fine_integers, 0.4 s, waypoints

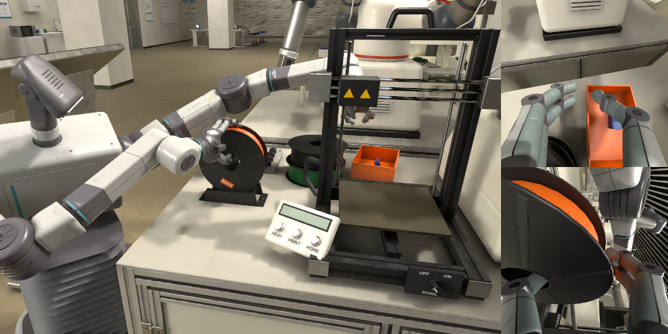R 364 470 198, -41 91 -8, -6 6 100, 65, tips 0 -45 145, 12 38 147, -12 37 147. L 379 981 178, -37 64 -67, 87 50 0, 22, tips 0 20 145, 12 -19 146, -12 -19 147. Camera 1244 -34 529, -78 50 -39, 54 84 0
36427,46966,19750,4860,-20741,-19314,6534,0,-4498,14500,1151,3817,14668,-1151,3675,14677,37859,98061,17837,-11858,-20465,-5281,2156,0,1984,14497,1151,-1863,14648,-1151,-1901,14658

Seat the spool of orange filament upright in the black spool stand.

36403,46909,18891,4857,-20748,-19312,5044,0,-1276,13837,1152,1458,14150,-1152,1272,14152,37809,98048,17858,-11831,-20441,-5295,2153,0,1994,14495,1152,-1875,14643,-1151,-1879,14591
